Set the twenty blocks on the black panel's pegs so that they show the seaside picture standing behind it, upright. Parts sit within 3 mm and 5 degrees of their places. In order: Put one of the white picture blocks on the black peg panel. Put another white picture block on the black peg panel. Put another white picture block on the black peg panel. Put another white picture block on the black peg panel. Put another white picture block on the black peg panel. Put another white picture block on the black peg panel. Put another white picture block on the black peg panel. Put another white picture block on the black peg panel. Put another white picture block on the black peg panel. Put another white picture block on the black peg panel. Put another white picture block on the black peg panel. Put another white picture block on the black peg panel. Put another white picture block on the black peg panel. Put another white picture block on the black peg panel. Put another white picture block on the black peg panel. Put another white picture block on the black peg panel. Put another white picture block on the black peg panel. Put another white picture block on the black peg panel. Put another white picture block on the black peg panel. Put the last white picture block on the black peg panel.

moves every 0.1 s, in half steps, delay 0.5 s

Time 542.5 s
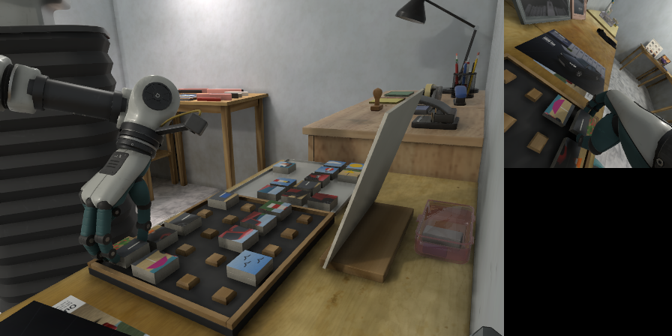C517 R449564368500600500447500415043t515517624i524576625m506576625r490543556l478542550e385492385

R502458500r500498504l500498504
R500444500r500499504l500499503
R500458502t500501500r500498507l501498506
Rl501499502
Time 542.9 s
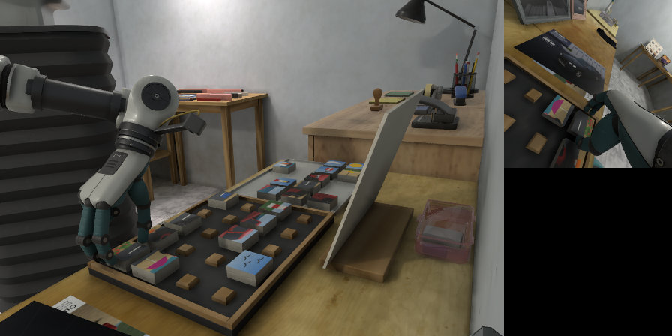C517 R448563368500600500447500415049t515515624i524579625m506579625r490543556l478542550e384492384

R500496502500502502500r500500504l500500502
Rr500500502l500500502
Rr500500502
R502498502r500500502 B503502502
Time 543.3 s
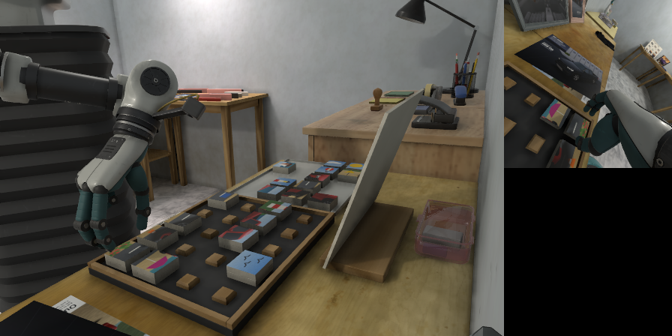C517 R448555367501600500447500415049t515514624i524578625m506578625r490541559l478541554e384487378

Rl501500502 B511507508
Rr500500501 B522515517
B532523526
B541529532
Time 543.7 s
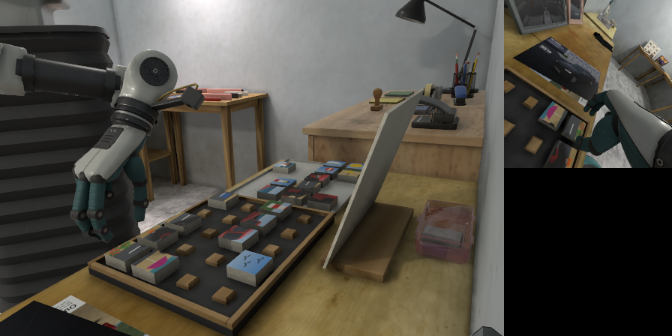C517 R448555367500600500446500416048t515515624i524578625m506578625r490541564l478540557e385487378

B545532535
B545532535
B540529531
B533523526
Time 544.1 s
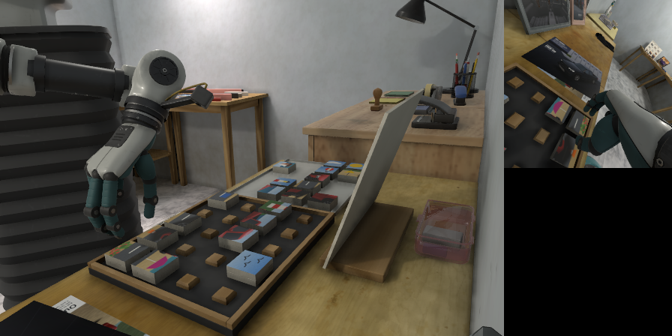C517 R458555378500600500450500413048t515515624i524578625m506578625r490540566l479539559e395487387

B524517519
B511508509
hold
hold
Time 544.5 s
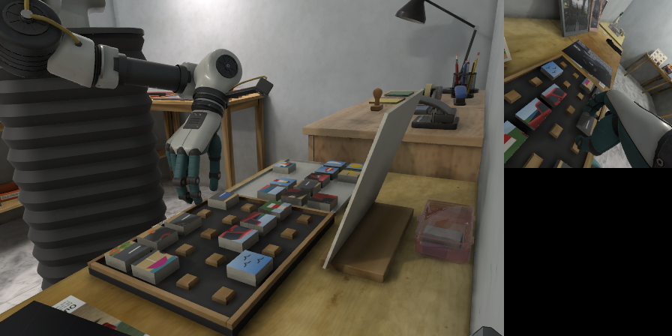C517 R482555406499600499459499409048t515515624i524578625m506578625r490540566l479539559e417487407

R518500516500486498500 B500500500
R546500541500472498500
R570502571500456500500
R585506582500446500500
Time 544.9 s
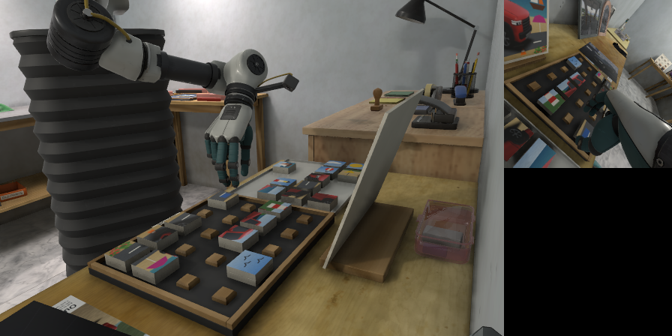C517 R489555416500600500462499407048t515515624i524578625m506578625r490540566l479539559e424486414

R589510587500440500500
R591510585500438498500
R591508585500438498500
R591508585500438498500
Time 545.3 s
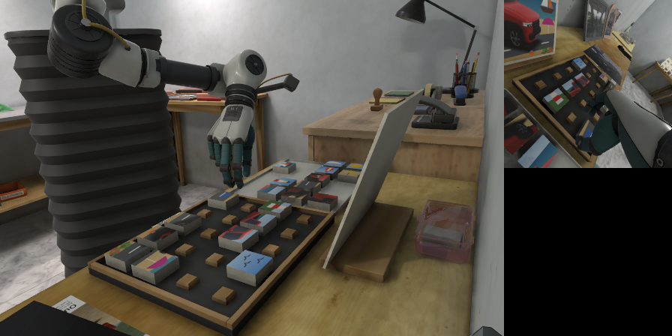C517 R494555419500600500474500403048t515515624i524578625m506578625r490540566l479540559e425493423

R591508587498440498500
R591508587498440498500
R591508587500440498500
R589508585500438498500
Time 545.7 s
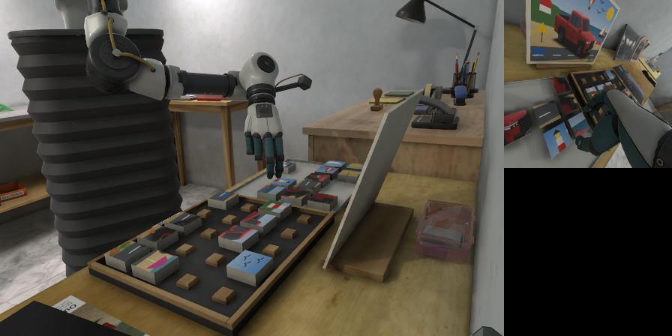C517 R512557436500600501514501401048t515515624i524578625m506578625r490540566l479540559e431501442

R582506576500444498500
R571504567500452498500
R553502550502464498500
R534502534502476498500
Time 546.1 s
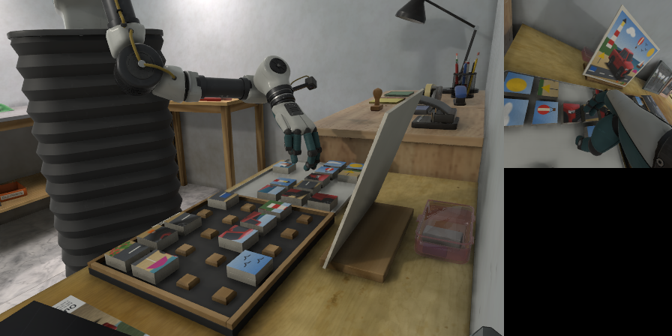C517 R530559453500600500553500415048t515515624i524578625m506578625r490540566l479540559e440503456

R516500516502488498500
R505498507
hold
R496498500500500500500
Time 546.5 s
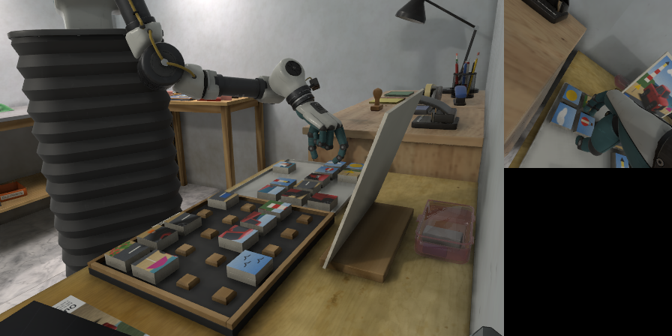C517 R547561468500600500581500441048t515515624i524578625m506578625r490540566l479540559e448501465

hold
R498496502
R500500504498500498500
R501506510496498496500
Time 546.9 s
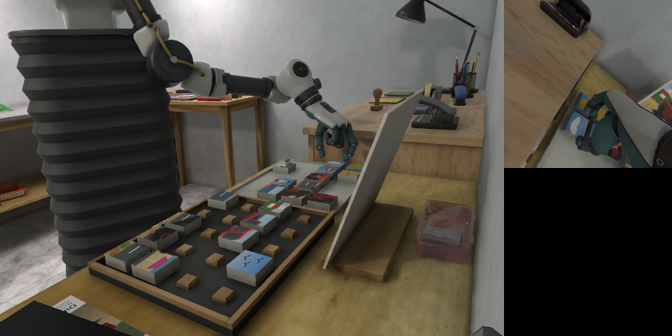C517 R549562471500600501584500446048t515515624i524578625m506578625r490540566l479540559e450501466

R499512512
R497514508
R496512502
R494512501
R494510503
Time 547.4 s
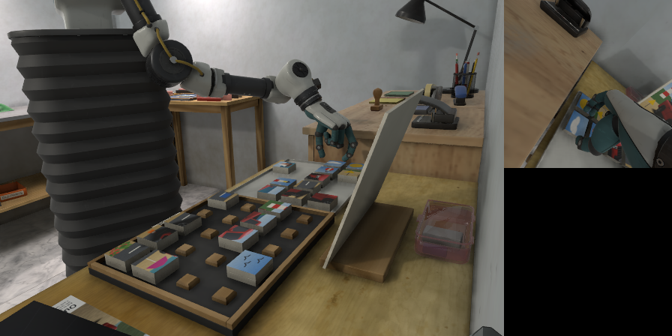C517 R549562471501600499584499446048t515515624i524578625m506578625r490540566l479540559e450501466

R493508505
R493506505
hold
Rt500505500i500495500m500495500
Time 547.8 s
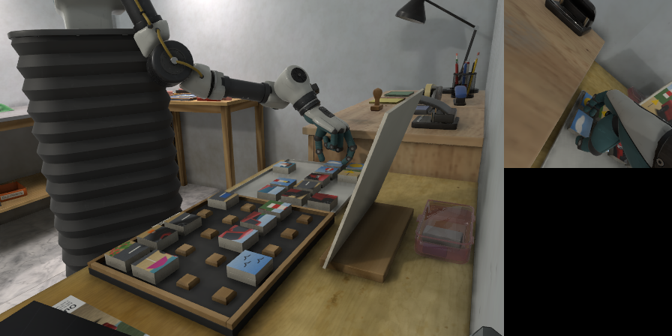C517 R549565472502600499585498447048t515515624i524578625m506578625r490540566l479540559e450501468

hold
R500492502i500495500m500495500
R500482502t500507499i499497500m500497499
R498468500t502523495i498491498m500490497r500500497l500500498
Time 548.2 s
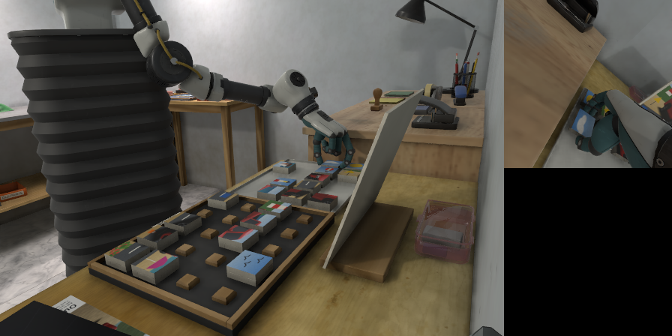C517 R548567473502600499585498447048t515515624i524578625m506578625r490540566l479540559e449501468

R496458496502502502500t503537489i498484496m499484494
R490458481502510504500t504539487i498481495m499482493r500500497l501500497
R482468460502522502500t504539487i498479495m499480493r500500497
R470478430500534502500t504539486r500500497l501500498
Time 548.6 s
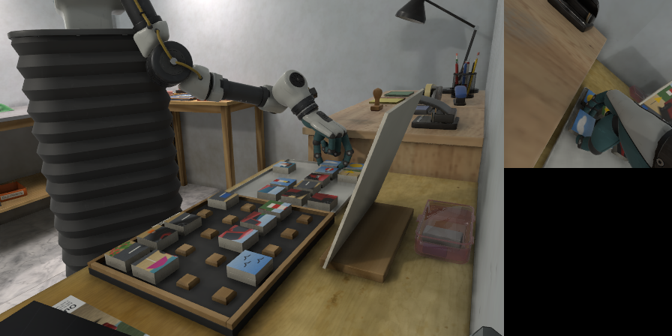C517 R548567473502600499585498447043t515516624i524574625m506574626r490540566l479540559e449501468

R459484405500548500500r500500497l500500498
R453484388500556500500i498480495r500500497l500500498
R449488381500560500500t503537488i499481495m500482494l500500498
R451490384500560500500t502535488i499482495m500483494r500501497l500501498
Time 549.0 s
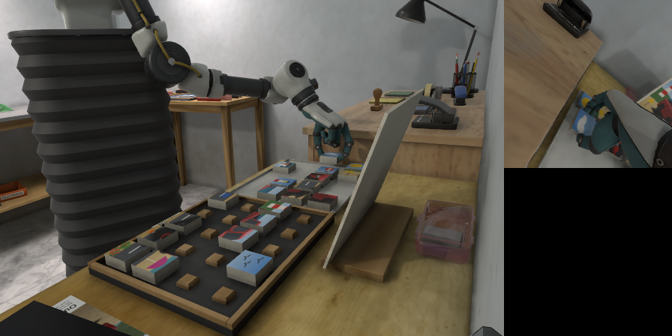C517 R547560470500600500582500443040t515519624i523574625m506574625r490540563l479540557e448501465

R449492381498560502500t502533490i499483496m500484495l500501498
R449492381498560502500t502532490i498484496
R451492382500560502500t503531491m500485495r500501499l500501499
R451494382500560500500t502530492i498485497l500501499
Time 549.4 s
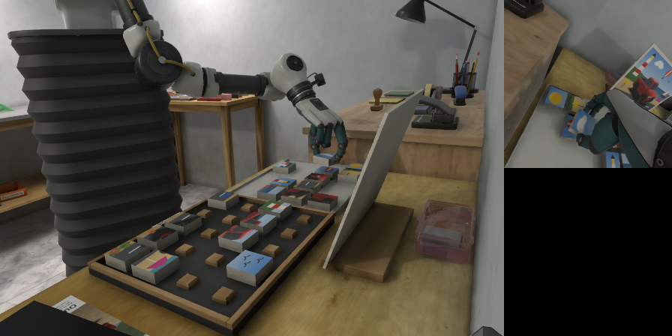C517 R539557451500600501559500419040t515519624i523574625m505574625r490540560l479540554e444501452

R449494379500560500500t502529492r499501499
R449496381498560500500i499486497m499486496r499501499
R451496384500558502500
R452500390500556502500t503529492r500501499
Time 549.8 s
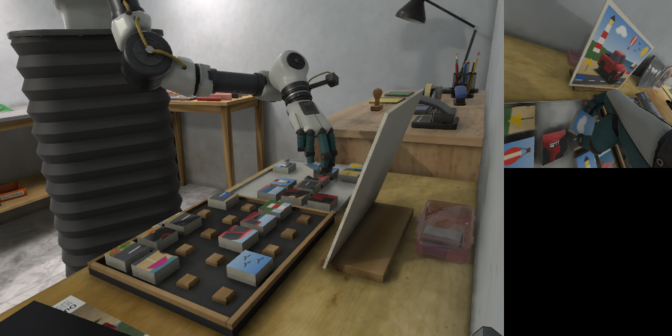C517 R528556425500600500517500401040t515519624i524574625m506574625r490541557l479541552e444496436

R457502400500550500500t503530491i498485496m499485495
R465504421498542500500
R476504443500530500500
R488502468500518500500t503533490i498483496m500484494
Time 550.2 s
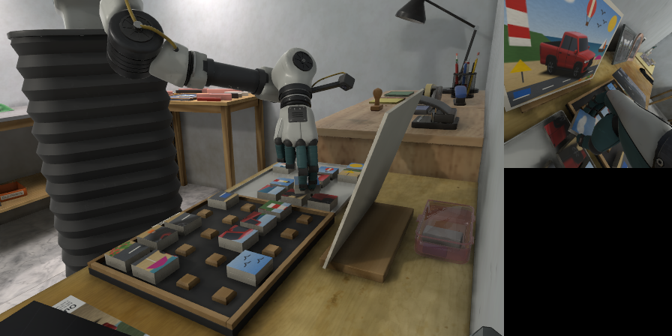C517 R519556403501600500481500402040t515519624i524574625m506574625r490542556l478542551e445488421

Rt503534489m500483494
R498496500
hold
hold
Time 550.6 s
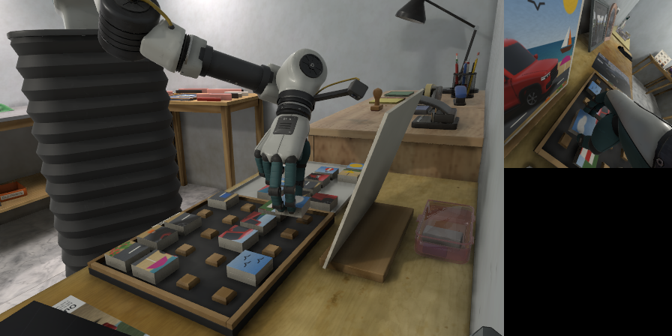C517 R511557385501600500450500413040t515519624i524574625m506574625r490543556l478542551e447481415

hold
hold
R498494504
hold
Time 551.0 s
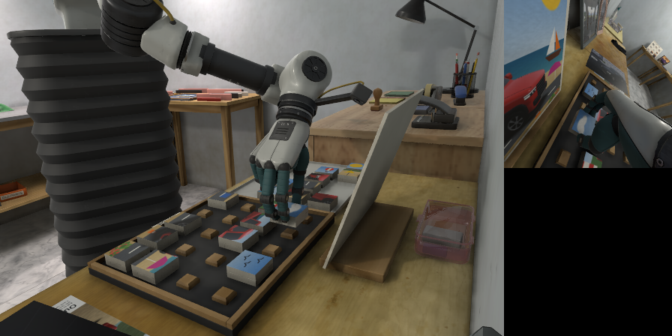C517 R510558382501600500446500416040t515519624i523574625m506574625r490543556l478542551e448481415

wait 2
R500514500500498502500
R502530500
R502534502
R500522504t503526493i499487497m500487496
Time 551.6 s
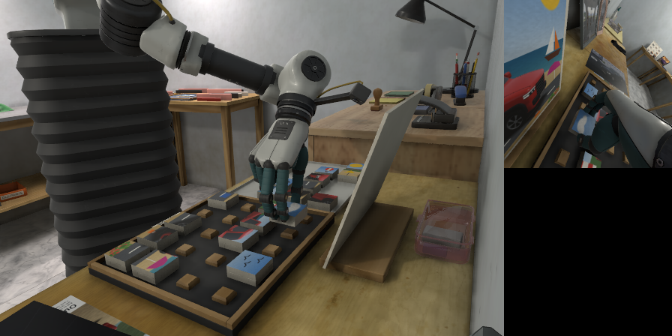C517 R510558382501600500446500416040t515519624i523574625m506574625r490543556l478542551e447481414

R498512502t501509499i500496499m500496499
R498506502t500499500i500501500m500501500
Rt499497500i500503500m500503500
R500496502t500496500i500505500m500505500
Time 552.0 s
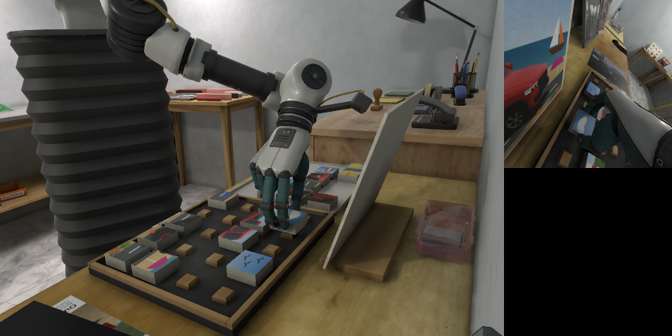C517 R510563382499600500446500416040t515519624i523574625m506574625r490543556l478542551e450484419

R500486502t500495500i500506500m500505500r500498504l500498504
R500478502t500497500i500503500m500502500r500499504l500499503
R500468504500498500500t500499500i500500501r500498507l501498506
R503464510500494500500t500501500i500499500
